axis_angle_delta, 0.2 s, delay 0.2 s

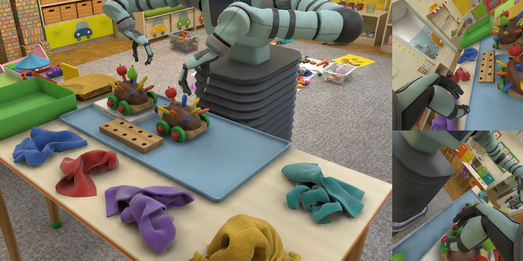R 384 -192 163, -1 -5 -100, -14 99 -5, 37, tips 13 15 105, 20 64 106, 5 64 105. L 567 225 217, 0 -1 -100, -76 64 -1, 23, tips 13 -21 105, 20 -57 106, 6 -57 106. Base. Camera 1284 852 609, -66 -58 -47, -65 76 -1

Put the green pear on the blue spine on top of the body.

right position: -1.8 -7.0 -5.5; rotation: 0.76 -0.02 -0.65 3.6; gripper: 3.9; thumb: 0.0 -0.2 0.0; index: 0.0 0.1 0.0; middle: 0.0 0.1 0.0
left position: -0.1 -0.1 0.1; rotation: 0.99 0.05 0.16 0.1; gripper: 2.4; thumb: 0.0 0.0 0.0; index: 0.0 0.0 0.0; middle: 0.0 0.1 0.0
base: 0.0 0.0 0.0
